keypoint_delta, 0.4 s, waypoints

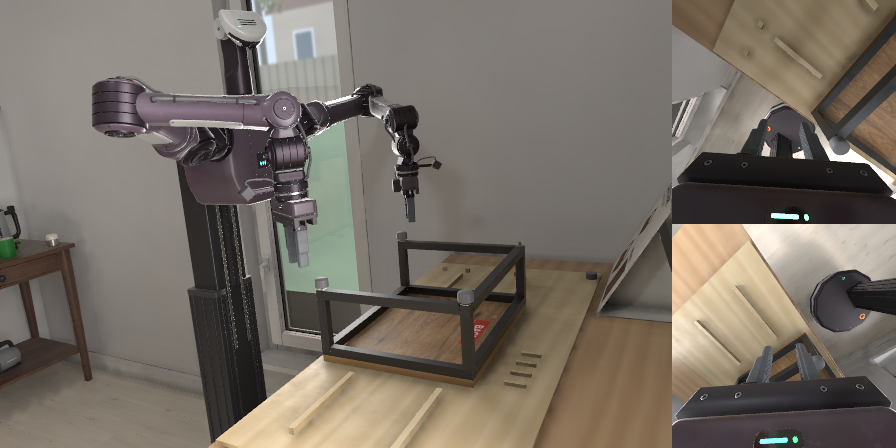R -102 290 1074, 0 100 0, -47 0 88, 34. L 187 343 1633, 0 100 0, 0 0 -100, 46. Base. Camera 564, -2 21 98, 100 9 0

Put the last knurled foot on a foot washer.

R500501498499500500499499500 L499500498 B497523457
